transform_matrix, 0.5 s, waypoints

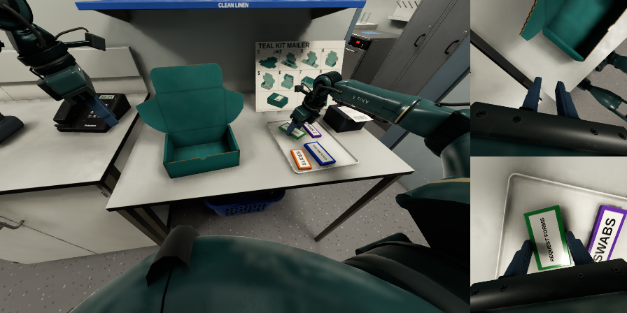R 544 -407 27, 26 10 -96, 35 -94 0, 57. L 520 176 202, 8 -19 -98, -93 -37 0, 25. Base. Head -17 46. Camera 107 -23 415, 66 -20 -72, -29 -96 0
right matrix: 0.902 0.346 0.257 0.544 0.332 -0.938 0.095 -0.407 0.274 0.000 -0.962 0.027; gripper: 0.057
left matrix: 0.359 -0.930 0.080 0.520 -0.910 -0.367 -0.190 0.176 0.206 -0.004 -0.978 0.202; gripper: 0.025
base: 0.000 0.000 0.000
head: -0.291 0.804

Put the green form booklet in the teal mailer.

right matrix: 0.929 0.255 0.267 0.528 0.245 -0.967 0.070 -0.333 0.276 0.000 -0.961 0.093; gripper: 0.055
left matrix: 0.359 -0.930 0.080 0.520 -0.910 -0.367 -0.191 0.177 0.207 -0.004 -0.978 0.202
head: -0.289 0.802
